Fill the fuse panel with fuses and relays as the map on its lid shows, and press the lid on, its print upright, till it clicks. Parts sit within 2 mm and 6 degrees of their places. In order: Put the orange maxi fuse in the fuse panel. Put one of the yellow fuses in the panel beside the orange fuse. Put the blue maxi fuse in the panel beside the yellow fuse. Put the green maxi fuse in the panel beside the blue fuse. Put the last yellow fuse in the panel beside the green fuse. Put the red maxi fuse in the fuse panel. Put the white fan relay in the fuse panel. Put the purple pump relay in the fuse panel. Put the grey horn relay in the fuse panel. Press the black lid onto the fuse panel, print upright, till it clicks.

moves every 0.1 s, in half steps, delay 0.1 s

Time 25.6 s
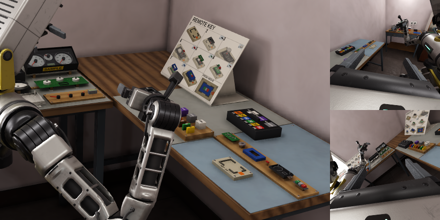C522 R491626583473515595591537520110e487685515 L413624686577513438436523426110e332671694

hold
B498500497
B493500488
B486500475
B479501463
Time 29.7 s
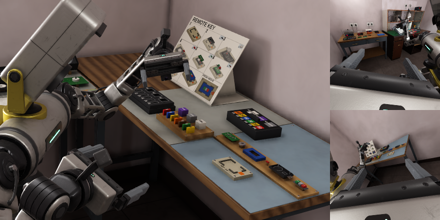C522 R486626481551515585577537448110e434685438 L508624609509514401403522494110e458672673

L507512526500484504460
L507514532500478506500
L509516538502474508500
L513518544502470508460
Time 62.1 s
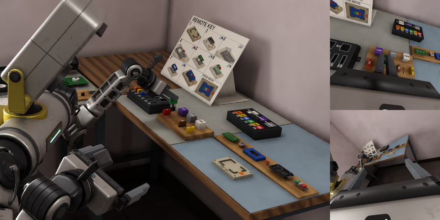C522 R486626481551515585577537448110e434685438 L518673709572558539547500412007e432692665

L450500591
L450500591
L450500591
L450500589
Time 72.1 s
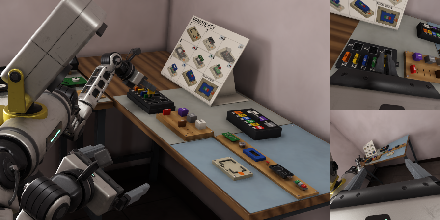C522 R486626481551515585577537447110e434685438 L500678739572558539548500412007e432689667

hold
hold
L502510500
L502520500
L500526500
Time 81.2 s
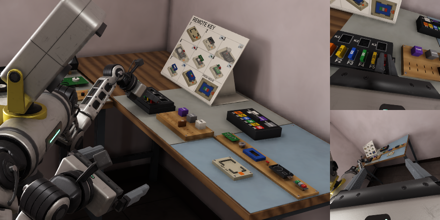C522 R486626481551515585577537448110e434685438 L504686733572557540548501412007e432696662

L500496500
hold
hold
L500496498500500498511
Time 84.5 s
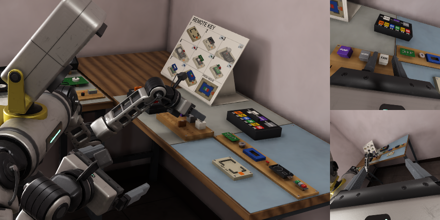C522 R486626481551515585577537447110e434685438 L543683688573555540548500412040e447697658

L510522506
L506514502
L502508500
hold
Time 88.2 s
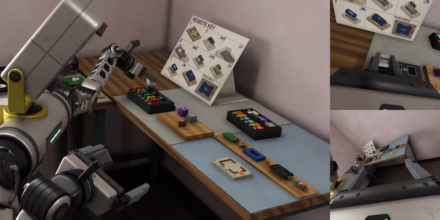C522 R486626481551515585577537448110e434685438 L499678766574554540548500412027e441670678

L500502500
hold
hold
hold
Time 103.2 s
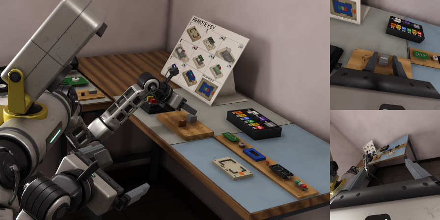C522 R486626481551515585577537447110e434685438 L536684701573556540548500412040e446699657

L512522506
L506514502e504506490
L502508500
hold
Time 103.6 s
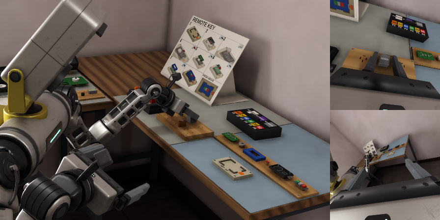C522 R486626481551515585577537447110e434685438 L538687702573556540548500412040e446700655

hold
L500498500500500500460
hold
hold
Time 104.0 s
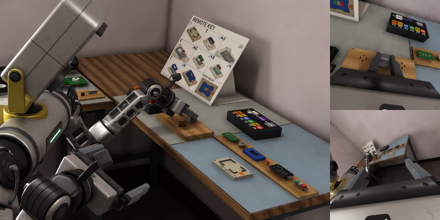C522 R486626481551515585577537447110e434685438 L538687702573556540548500412027e446700655

L500500500
L500498500
L500490500
L500478500
L500464500
L498452502
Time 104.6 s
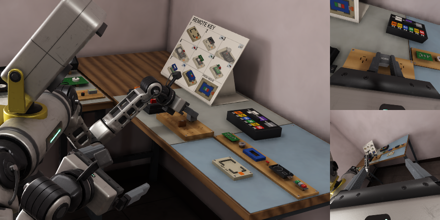C522 R486626481551515585577537447110e434685438 L538684702573556540548500412027e448698657

L492448512
L483450530
L469468551
L456488569
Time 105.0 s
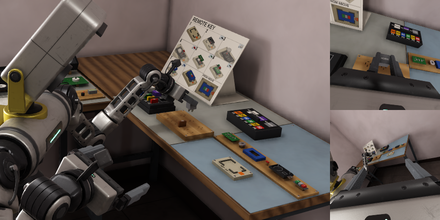C522 R486626481551515585577537447110e434685438 L535673707573556540548500412027e449693662

L450498581
L448500585e490488514
L446500587
L448502585
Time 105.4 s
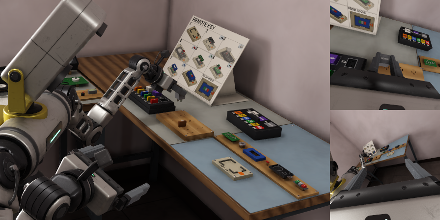C522 R486626481551515585577537448110e434685438 L524673724573556539547500412027e446690666

L452502577
L458508565
L473518543
L485526524
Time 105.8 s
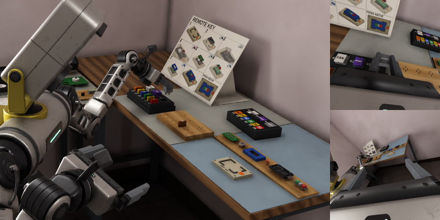C522 R486626481551515585577537448110e434685438 L514674740573556539548500412027e443686669

L494524508
L498514502
hold
hold
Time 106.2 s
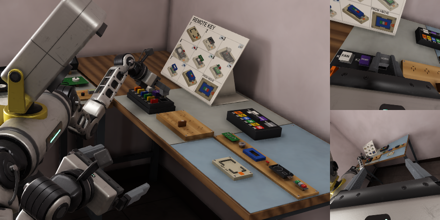C522 R486626481551515585577537447110e434685438 L513678742573556540548500412027e443687668

hold
L502512498
L502522500
L500526500
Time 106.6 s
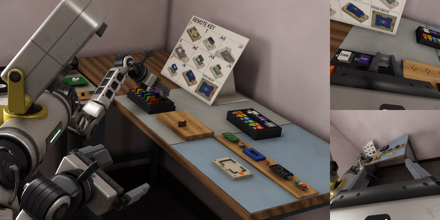C522 R486626481551515585577537447110e434685438 L513680742573556540548500412027e443689667

L500524500
L500522500
L498524500e504510492
L500530500498500502500
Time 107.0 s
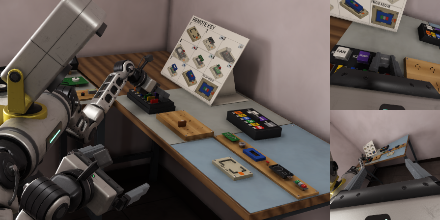C522 R486626481551515585577537448110e434685438 L512684742573555540548500412027e442691665

L502542500496500506500
L502554500494500508500
L502564500494500510500
L502564500
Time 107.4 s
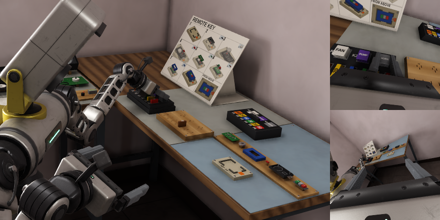C522 R486626480551515585577537448110e434685438 L512686742573555541548501412027e442692665

L500556500
L502540500494500508500
L502520500496500506500
L502508500496500504500
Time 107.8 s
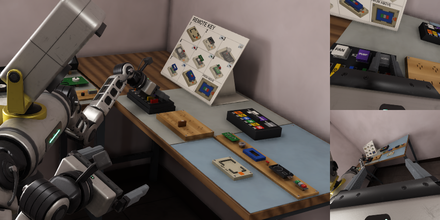C522 R486626481551515585577537448110e434685438 L513686742573555541548501412027e442691665

L502498500496500502500
L500494500498500500500
hold
hold
L500494498500502500513
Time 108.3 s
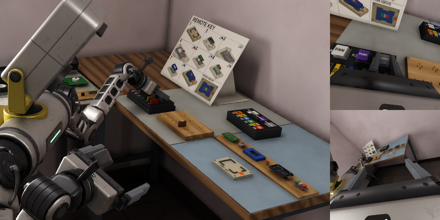C522 R486625481551515585577537447110e434685438 L513686742572556540548500412027e442691665

hold
L500498500498500500500
L500504500
L500500500
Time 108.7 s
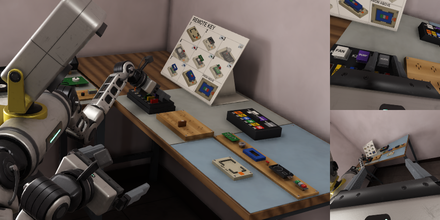C522 R486625481551515585577537447110e434685438 L513685742573556540548500412040e442691666

L500490500
L500478500
L500464500e510488508
L500454496500500500536
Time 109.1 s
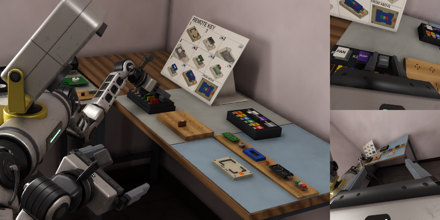C522 R486626481551515585577537447110e434685438 L513682742573556540548500412040e443689667

L502446484
L505444472
L505456466
L505470466
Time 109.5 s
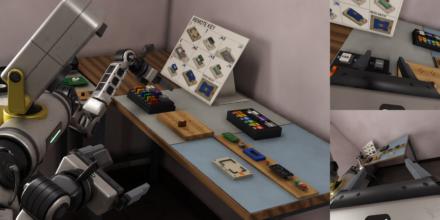C522 R486626481551515585577537448110e434685438 L513670737573556540548500412076e444686669

L505484474
L504490484
hold
hold
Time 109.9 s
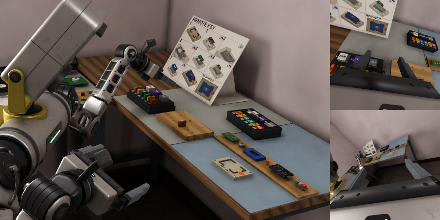C522 R486626481551515585577537447110e434685438 L514666733573556540548500412076e444686669

hold
B505500505
B517500519
L500502500 B531501535
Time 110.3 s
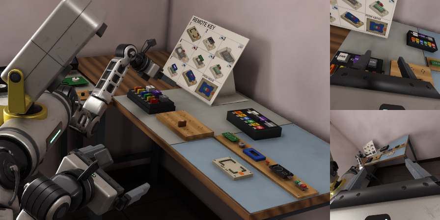C522 R488625482550515585578536448110e440685438 L513666734572556540549500413076e444686669

L500502502 B538502543
R504500502 B534501538
B519500522
R496500498
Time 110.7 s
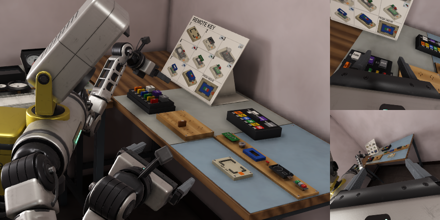C522 R512626490539516591583537458110e466685440 L507667743567556548558500419076e445686671

L500498498
L502500498
hold
hold
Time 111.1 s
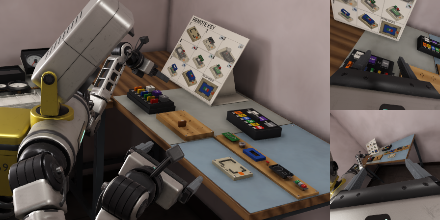C522 R511626490539515591583537458110e465685441 L507666743567556548559500419076e445686671

hold
L516500492
L532500483500502500500
L549500473500504500500
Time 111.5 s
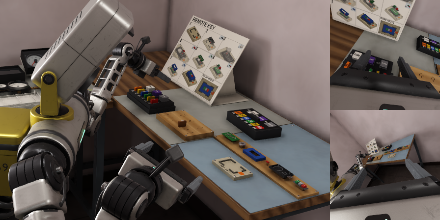C522 R511626490539515591583537458110e465685441 L510667741567556548558500419076e446686671

L561500466500504500500
L573500460500506500500
L583502454500506500500
L591502450500506500500
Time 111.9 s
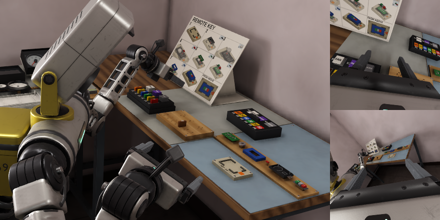C522 R511626490539515591583537458110e465685441 L526667733569557545555500416076e449685671

L595502449500508500500e536486503
L597504449500508500500e542486501
L597506447500508500500e544482501
L595506447500508500500e546482497
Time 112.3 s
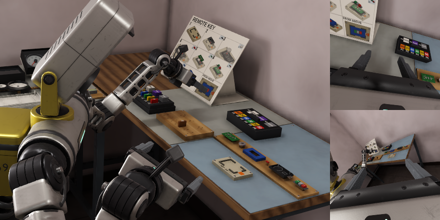C522 R511626490539515591583537458110e465685440 L547668721571557542550501414076e458681672

L595508447500508500500e554484491
L597510447500508500500e562488484
L595512449498508498500
L587510454498506498500
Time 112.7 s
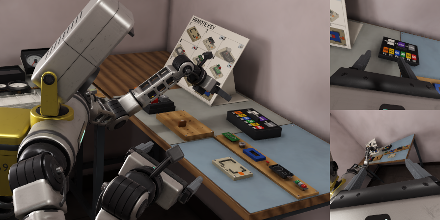C522 R511626490539515591583537458110e465685440 L568670710573557537546500411076e471677669

L575510458500506500500
L559506466
L545504475500504500500e526484491
L528502485e512486498
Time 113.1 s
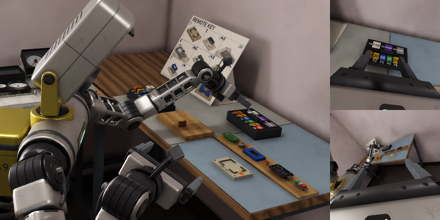C522 R511626490539515591583537458110e465685440 L582672702574558535543500410076e481675665

L512502494
L504502496
hold
L500500500
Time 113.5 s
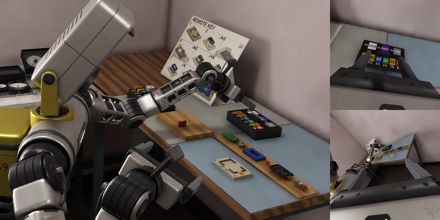C522 R511626490539515591583537458110e465685441 L584672702574557535542500409076e482674665

hold
L502502502
L510510504
L520518509
L530526513
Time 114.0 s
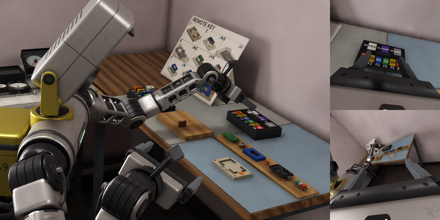C522 R511626490539515591583537458110e465685441 L586674703574558535542500409076e483674664

L534532517e522486491
L532536515e518484494
L526536513e516488492
L520530509
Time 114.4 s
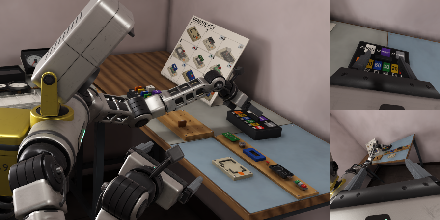C522 R511626490539515591583537458110e465685440 L593682706574558535542500409076e488671662

L512524506
L506518504
L504510500
L500504500500502500500
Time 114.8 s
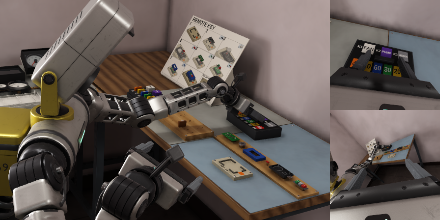C522 R511626490539515591583537458110e465685441 L595686707574557535542500409076e489670660

hold
hold
L500500500500500500460
L500500500500500500460
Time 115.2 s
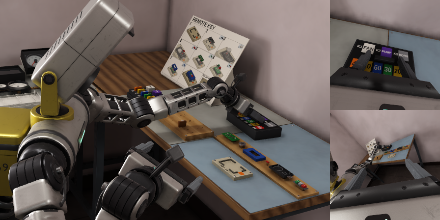C522 R511626490539515591583537458110e465685441 L595686707574557534541500409055e489670660

L500500500500500500460
L500500500500500500490
L500498500500500500490
L500492500500500500490
L498480500
L496466500
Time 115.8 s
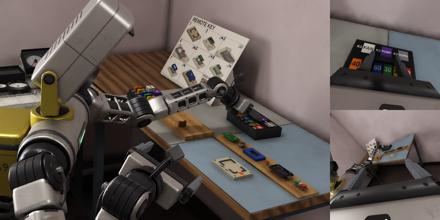C522 R511626490539515591583537458110e465685441 L595685707574558534541500409055e489670661

L492458500
L484448502
L474442503
L454444505500498500500
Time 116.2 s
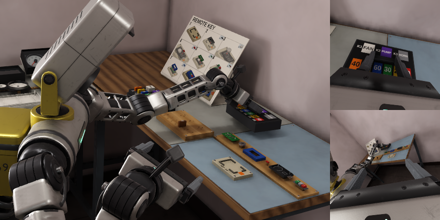C522 R511626490539515591583537458110e465685441 L592675707574557534542500409055e487667664

L434456508500496500500
L414472510e427518542
L400486509500498500500e409520544
L396492509500498500500e401512541
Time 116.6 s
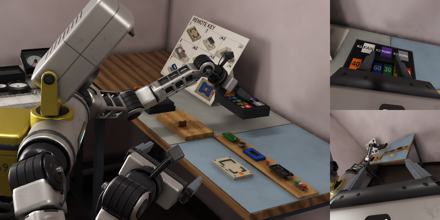C522 R511626490539515591583537458110e465685440 L576666709574557536543500410055e472670672

L400494509500498500500e403506533
L402498507e411514520
L400498507500498500500e426530504
L396498511500496500500e440546488
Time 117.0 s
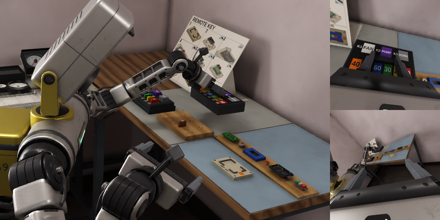C522 R511626490539515591583537458110e465685441 L554665710574557536544500410055e453674676

L394502511498496502500
L398504511500496502500
L406504512500496502500
L422504510
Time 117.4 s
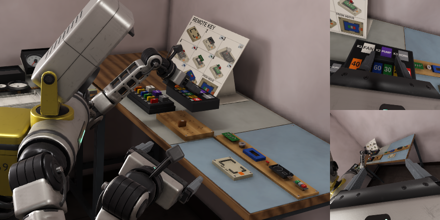C522 R511626490539515591583537458110e465685441 L532665712573557538546500411055e443685671

L440504508500498500500
L460504505500498500500
L476504503
hold
